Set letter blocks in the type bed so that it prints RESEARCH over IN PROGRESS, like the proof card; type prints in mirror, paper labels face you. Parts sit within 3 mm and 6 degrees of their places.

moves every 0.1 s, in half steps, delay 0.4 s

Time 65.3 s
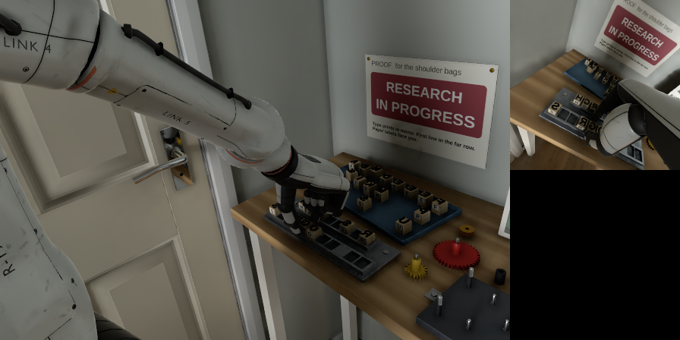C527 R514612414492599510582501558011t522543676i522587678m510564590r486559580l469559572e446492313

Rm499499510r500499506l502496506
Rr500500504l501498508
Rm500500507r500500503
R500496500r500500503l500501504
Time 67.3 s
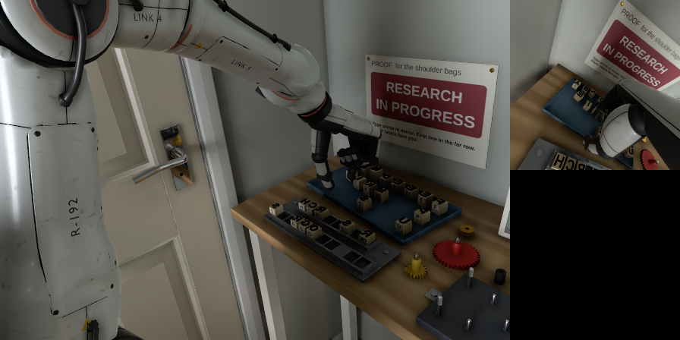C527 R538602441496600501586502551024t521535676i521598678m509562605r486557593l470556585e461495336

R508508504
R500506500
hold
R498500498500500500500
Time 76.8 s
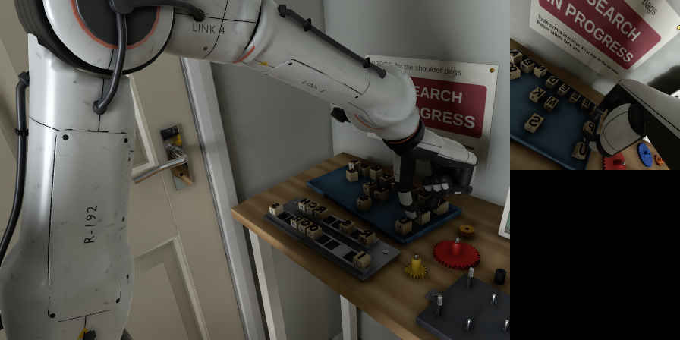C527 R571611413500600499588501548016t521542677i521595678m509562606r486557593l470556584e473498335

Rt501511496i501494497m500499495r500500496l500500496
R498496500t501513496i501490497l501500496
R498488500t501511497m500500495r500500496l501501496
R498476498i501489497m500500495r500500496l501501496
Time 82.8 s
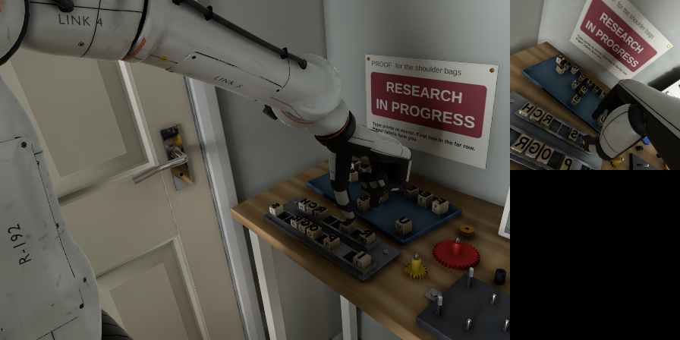C527 R544602410499600498583502555024t521535676i522598678m509560603r486557593l470556585e452492320

R566510532
R531512514
R512508505
R502506500502502496500
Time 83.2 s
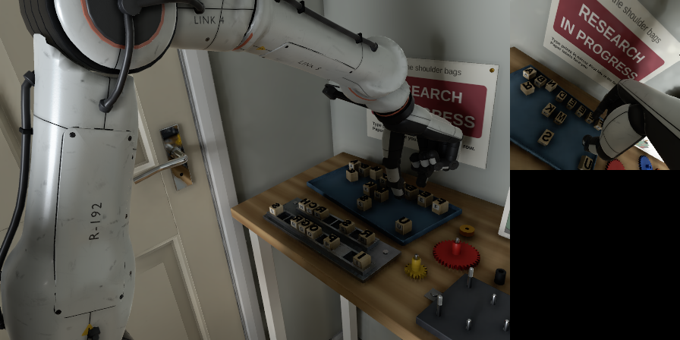C527 R571603424497600498585503552024t521535676i521598678m509561605r486557594l470556585e473498338

hold
hold
hold
hold
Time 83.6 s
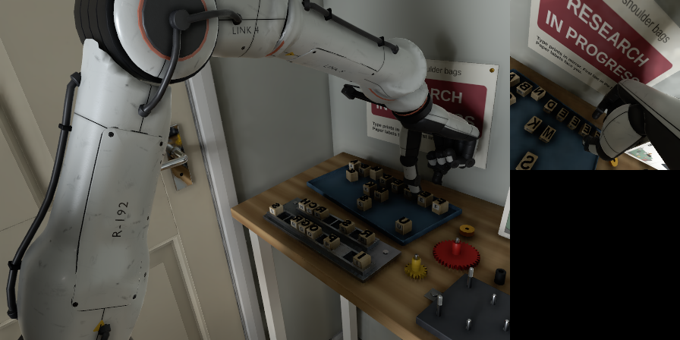C527 R578606427499600498586502551024t521535676i521599678m509561605r486557594l470556585e480503343

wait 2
R496496498
hold
R498498498
Ri501500500
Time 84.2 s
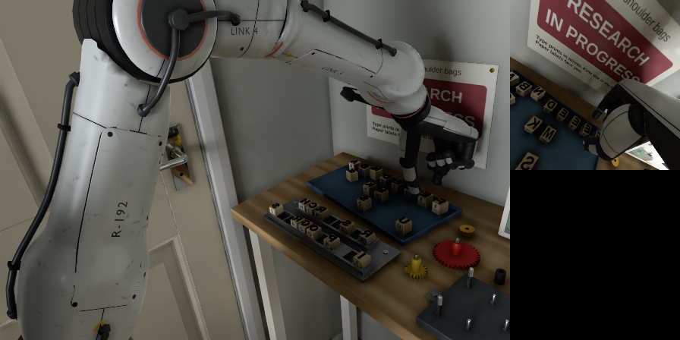C527 R578606427499600499586501551024t521535676i521599678m509561605r486557594l470556585e480503343

hold
Rt500501501i500498500
R498506498t500503501i499496500
R498516498t500504500
R498522498t500505500i499496500
R500522498t500507500i500493500
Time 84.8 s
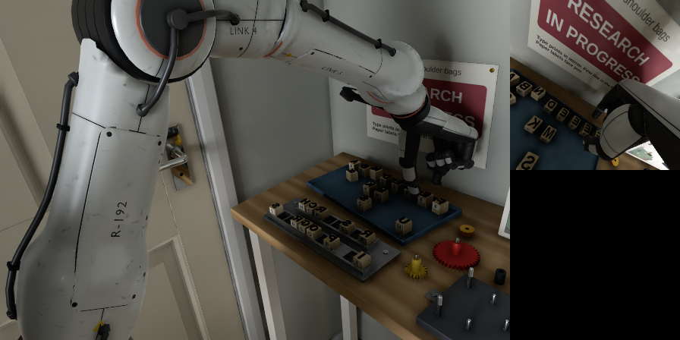C527 R577606427499600499586501551024t521535676i522599678m509561605r486557594l470556585e479502343

R500518498t500511500i501488500
R500510500t500501500i501498500
R498502500t500506498i501494498m500500498r500500498l500500498
R498500498t500503499i500496499m500500499r499500500l500500499
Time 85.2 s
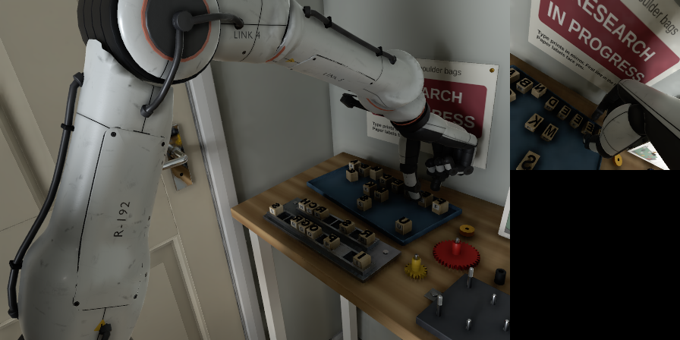C527 R577610427499600499586501551018t521539677i521595678m509561605r486557594l470556585e480503344

Rt500508498i500491498m500500496r500500497l500500497
Rt501511497i501488497m500500495r500500496l501500496
R498496498t501512497
R498488498i502489497m500500495r500500496l501501496
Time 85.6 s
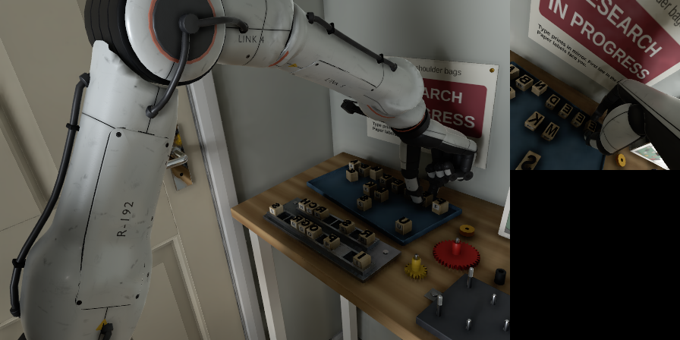C527 R577612427499600499586501551009t521545676i523588677m509562605r486557593l470556584e481504345

R498476500m500500496r500500496l501501497
R498464500m500500496r500501496l500501497
R498456498m500500496r500501496l500501497
R490458491
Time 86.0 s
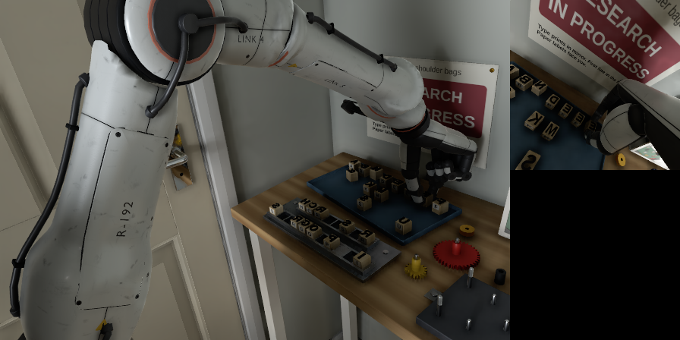C527 R577612427499600499586501551007t521546676i522586678m509562600r486557589l470556580e481504345

R477466485500498500500m500500496r499501496l500501497
R444478469500496500500m500500496l500501497
R413492453500494500500
R385498437500492500500m500501497r500502498l500501498
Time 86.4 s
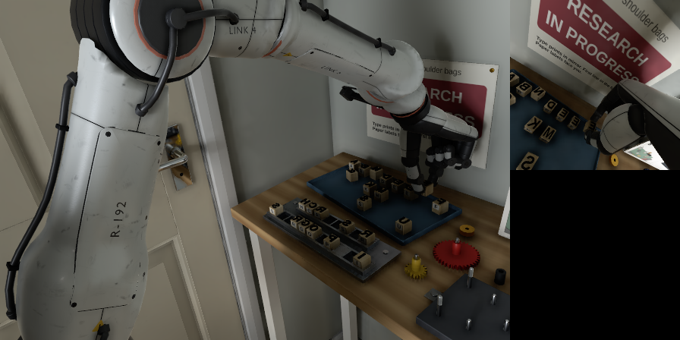C527 R577604427500600499586501551007t521546676i523586678m509562595r487558584l470558576e479502343

R374500429498492502500
R380502431498492502500
R399506444498494502500m500501499r499502499
R434512462498496504500
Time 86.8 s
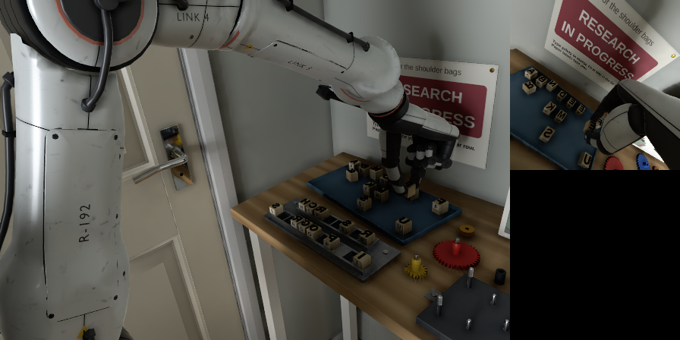C527 R563601419501600499584500554007t521546676i523586678m509562591r486558581l469559573e469497335

R463514480
R486512493
R496508498
R500504500
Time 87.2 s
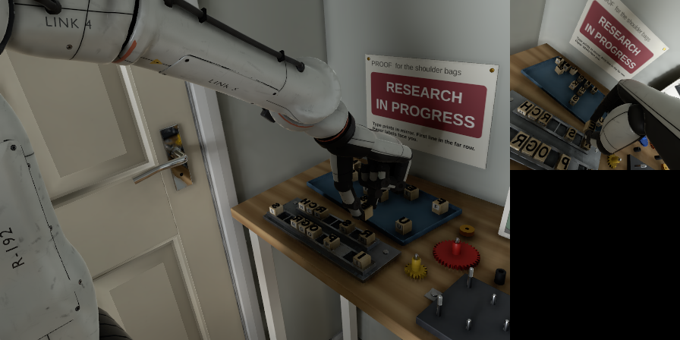C527 R539602406502600500582499558008t521546676i523586678m509564589r486561579l469560572e451492318

hold
hold
R500506500500502500500
R500516500500506500500
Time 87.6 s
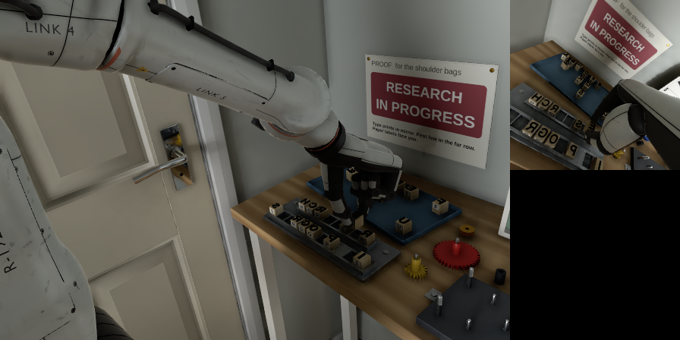C527 R536604405500600499581500558008t521546676i523586678m509564589r485561579l469560572e448492316

R500522500
R500522500500502500500
R500520500
R500516498t501508498i501491498
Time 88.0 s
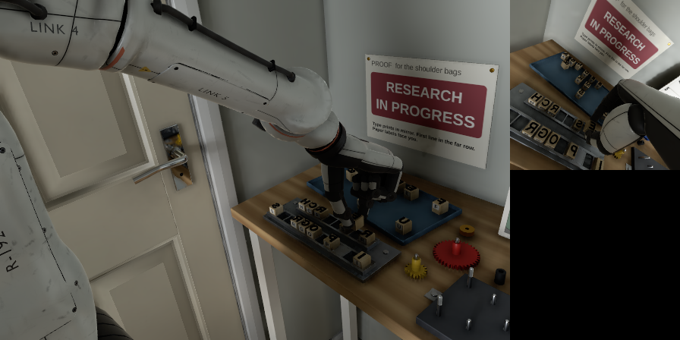C527 R536605405500600499582501557008t521546676i523586678m509564589r485561579l469560572e449492316

R500512498t500503499i500497499
R500510500t500499500i500501500
Rt500499500i500501500
Rt500498500i500502500
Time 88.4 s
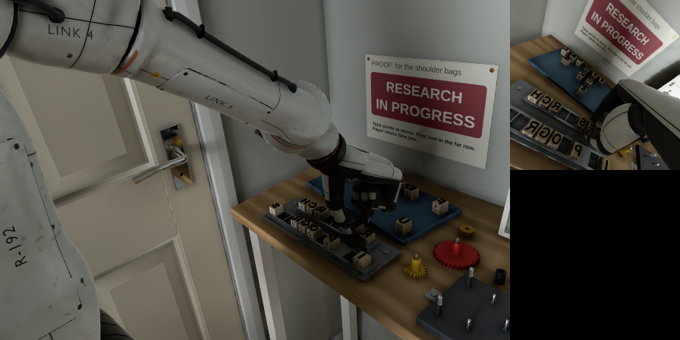C527 R536610405500600499583501556008t521546676i523586678m509564589r485561579l469560572e451492319

Rt500498500i500502500
Rt500494500i499506500m500499502r500499502l500499502
Rt500495500m500500503
Rm500498510r500497508l501497507
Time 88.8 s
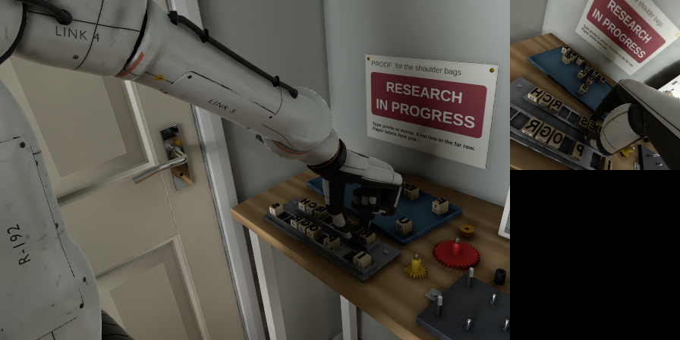C527 R537612405500600499583501556011t521544676i523588678m509564589r485561579l469560572e452492320

Rm500499506r500498506l502496506
R502500498m500499510r501497506l501498507
Rm500500507r501497505l501499505
Rm500500507r500498504l500501504
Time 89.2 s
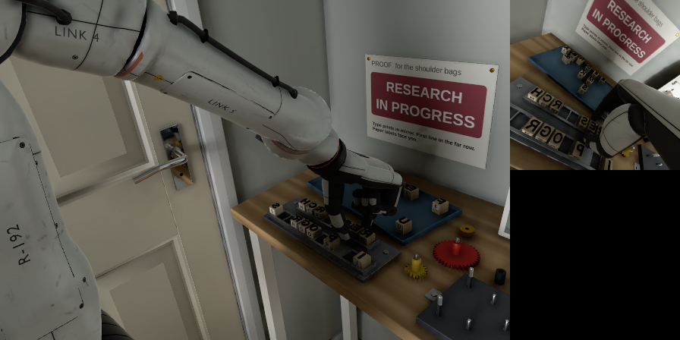C527 R537612405500600499583501556019t521539676i522594678m509564591r486560581l468559574e452492320

Rl501500503
Rm500500503r500501502
R498494500r500501502
R500486500r500501502
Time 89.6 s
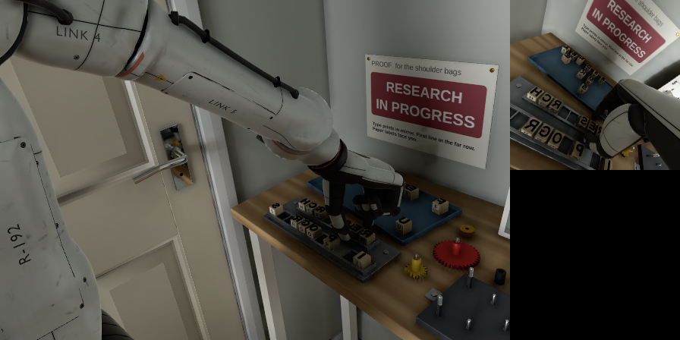C527 R537612405500600499583501556019t521539676i522595678m509562602r487556590l470555582e452492320

R500476500t501496501i500503500
R500468498
R504464502t500497500
R512466509500502500500
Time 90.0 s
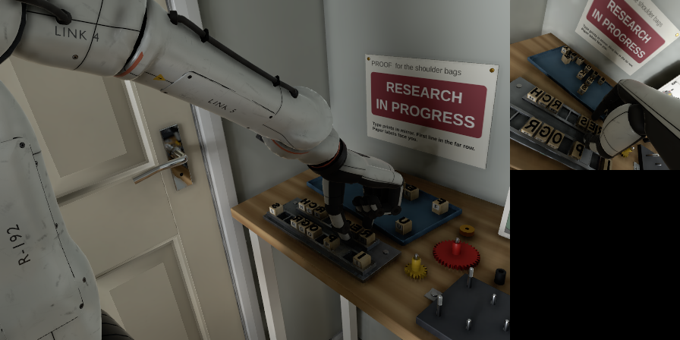C527 R537611405500600499583501556019t521539676i522595678m509562605r486556592l470556584e452492320

R533478526500504500500
R561490552500506500500
R588498573500510500500
R607498588500512500500
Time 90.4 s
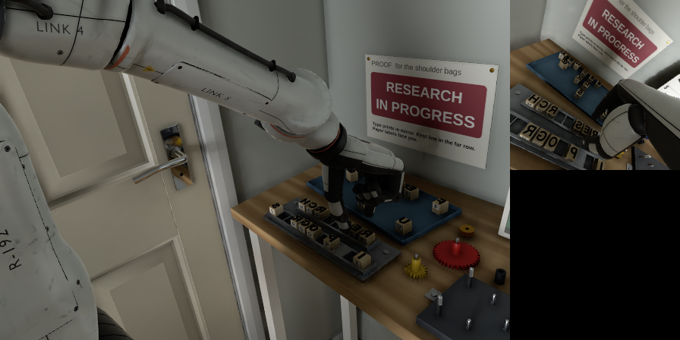C527 R538604406500600499583501556024t521535677i522597678m509562606r486557593l470556584e449492317

R607500588500512498500
R598504580502510498500
R573508560502508496500
R544510535
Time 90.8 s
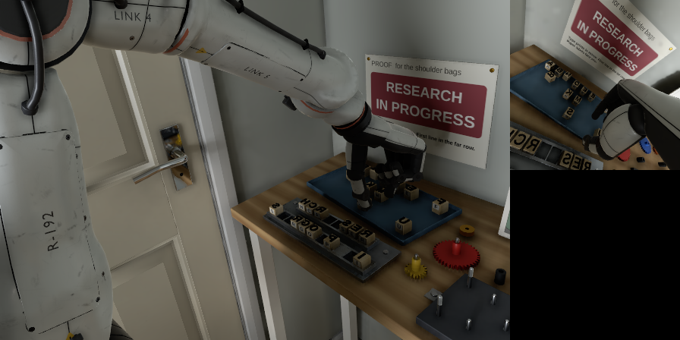C527 R553602418499600498586502550024t521535676i522597678m509562606r486557593l470556584e459493328

R519510515504502496500
R506508502504502496500
R500504498
hold
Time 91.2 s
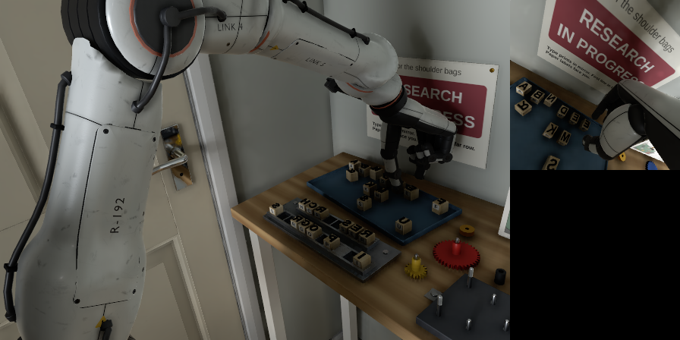C527 R571604434498600497589503545024t521535676i522598678m509562606r486557593l470556584e477502345

hold
hold
hold
hold
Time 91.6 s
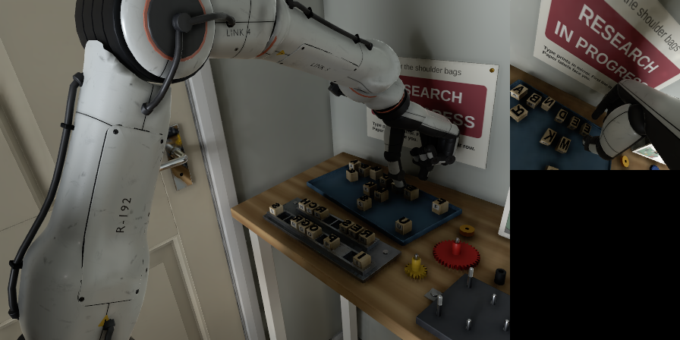C527 R573606435499600499590501544024t521535676i522598678m509562606r486557593l470556584e479504347

hold
R498498498
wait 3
R498508498t500503500i499496500
R498516498t500505500i499494500
R500522498t500505500
R500522498t500506500i500494499
R498518498t500510500i501493500
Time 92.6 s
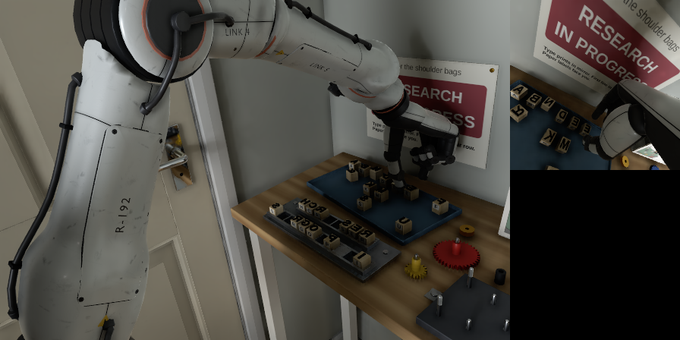C527 R573606435500600499590501544024t521535676i522598678m509562606r486557593l470556584e478503347

R498510500t500509500
R498502500t500503500i501495500
R498500498
Rt501505498i501492497m500500497r500501498l500500498
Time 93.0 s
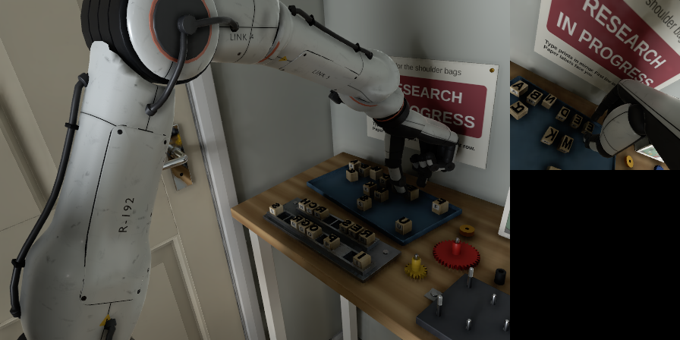C527 R573611435499600499590501544015t521540676i521592678m509562606r486557593l470556584e480504348

Rt501511496i501489496m500499495r500500496l501500496
R500496498t501513496i501489496r500500496
R500488498m500500495r500500496l501501496
R498476498i502489497m500500495r500500496l501501496
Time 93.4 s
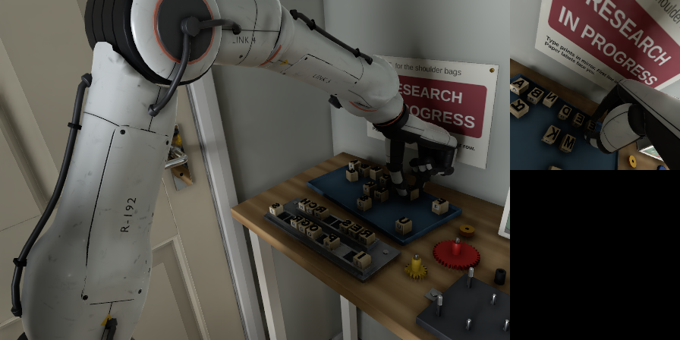C527 R573612435500600499590501544009t521545677i522587679m509562606r486557593l470556584e480505348

R498464500r500500496
R498458500m500500496r500501496l500501497
R492460496m500500496r499501496l500501497
R481464489500498500500
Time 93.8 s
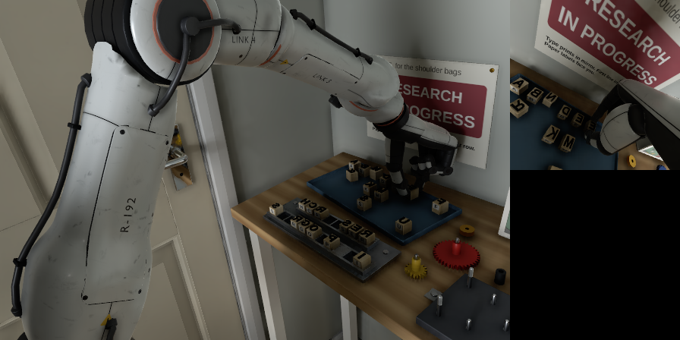C527 R573611435500600499590501544007t521546676i522586678m509561601r486557589l470556580e480505348

R457480478500494500500m500500496r499501497l500501497
R432492468500492500500
R410498459500490500500t502512497m500501497r500502498l500501498
R401496452498488502500
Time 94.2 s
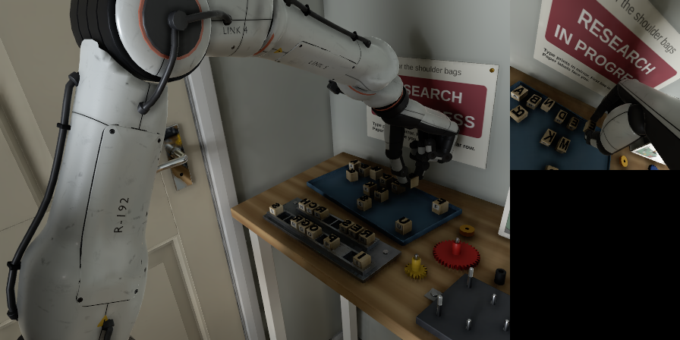C527 R572604435500600499590500544007t521546676i522586678m510562595r486557584l470557576e477503346

R395498448498488502500m499502498r500502499l500501499
R395500450500488502500
R406504455498490502500r499502499
R424506464498492504500
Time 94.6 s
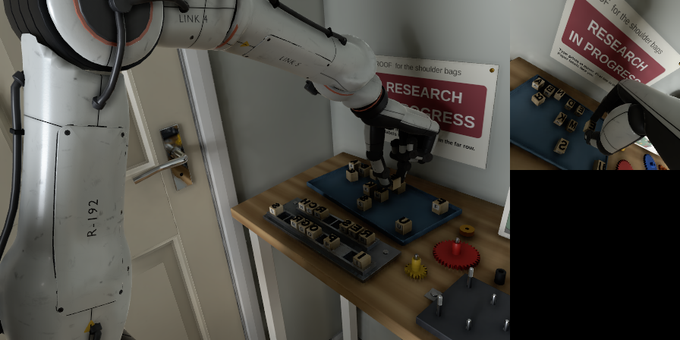C527 R559601428501600500587500549007t521546676i522586678m510562591r486558581l469559573e468497337

R449510477498494504500
R473512488498496504500
R490510495
R498506498
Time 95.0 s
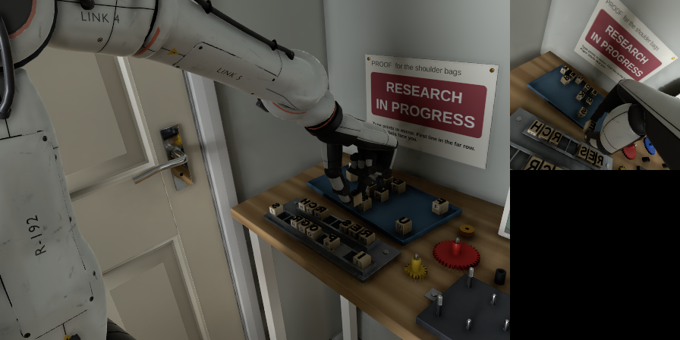C527 R537601418502600500583499556008t522546676i523586678m509564589r486560580l469560572e453492322

R500504498
hold
hold
hold
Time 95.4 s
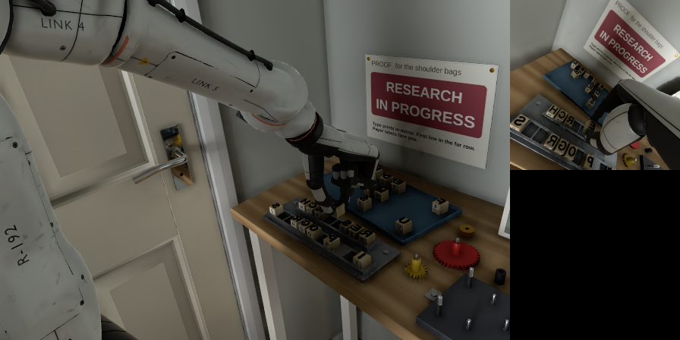C527 R530603415501600499581500559008t522546676i523586678m509564589r485561580l469560572e450492318

R500506498500502500500
R500516498500504500500
R500522498
R500522500
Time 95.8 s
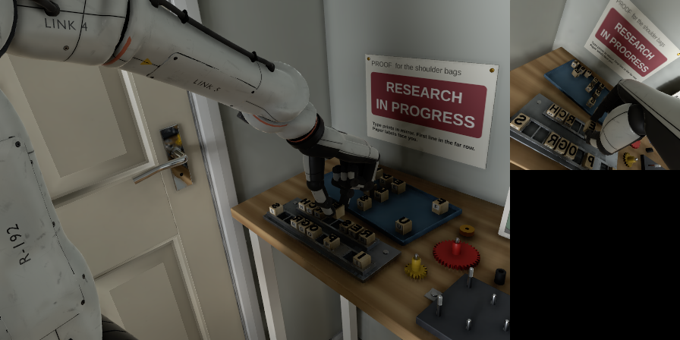C527 R530604415500600499581501559008t522546676i523586678m509564589r485561580l469560572e450492319

R500520500
R500516500t502509498i501491498
R500512498t500503499i500497499
R498510498500502500500t500499500i500501500
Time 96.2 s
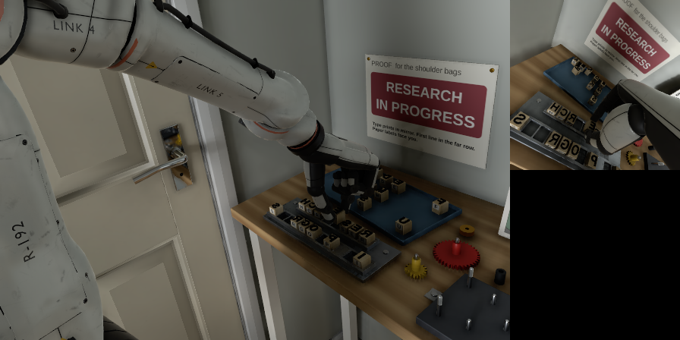C527 R530607415500600498582501557008t522546676i523586678m509564589r485561580l469560572e451492320

Rt500498500
Rt500498500i500502500
Rt500498500i500502500
Rt500495500i499506500m500499502r500499502l500499502
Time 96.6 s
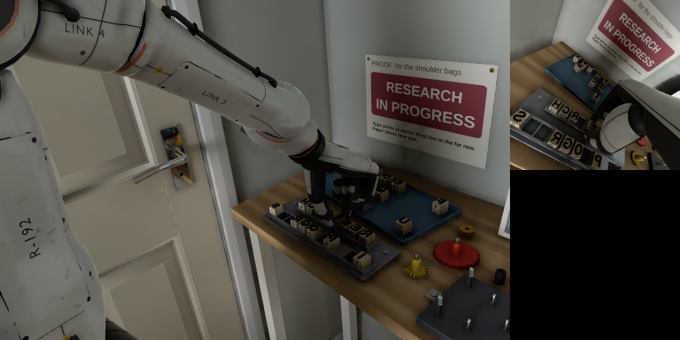C527 R530611415500600498582501557009t522546676i522587678m509564589r485561580l469560572e452492322

Rm500500503r500500505l500500504
Rm500498510r500498505l501498505
R500498498m500499506r501496506l501497508
R500490498m500499510r501496506l501498505
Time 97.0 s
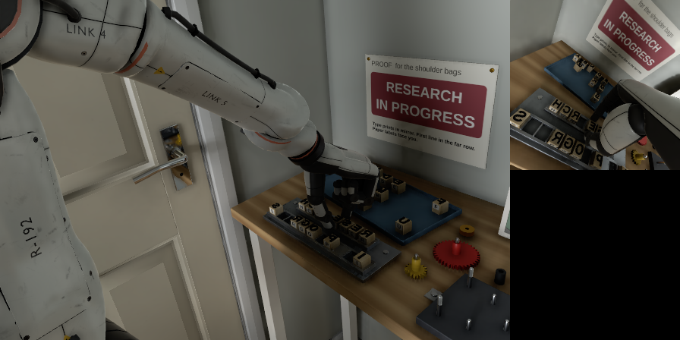C527 R530611415500600498582501557013t522543676i522589678m509564589r485561580l469560572e453492322

R498480500t500497501i500502500m500500507r500498505l500500504
R500470500t500496501i500503500m500500507l501500502
R502466500t500496500r500500503l501500502
R508466504m500500502r500500503
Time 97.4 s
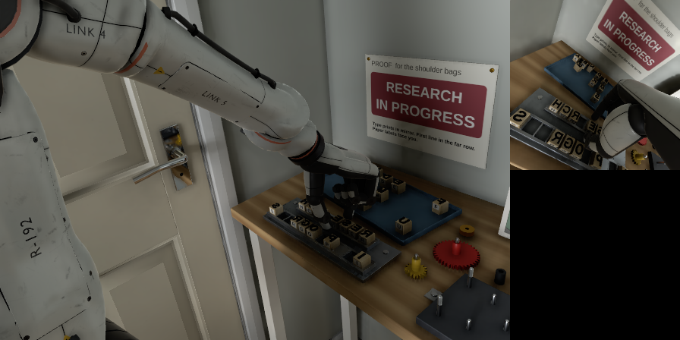C527 R530611414500600498582501557018t521539676i522595678m509562597r486557587l469557579e453492322

R515472515500502500500l500499502
R536486534500504500500r500501502
R555496553500504500500
R563504560500504500500l501500501
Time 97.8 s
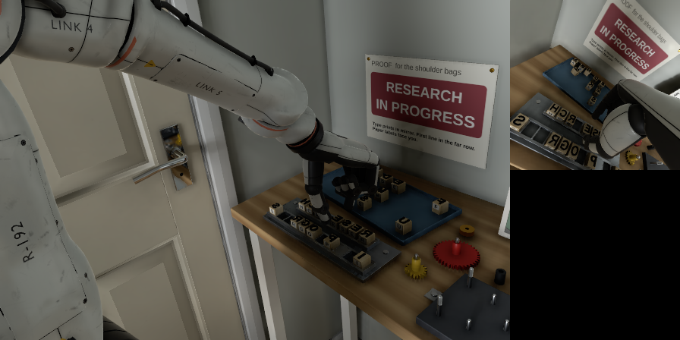C527 R530605415500600499583501556023t521535677i522598678m509561604r486556591l470557583e451492320

R559506555502504500500
R538510536502504498500
R519512517
R506510506
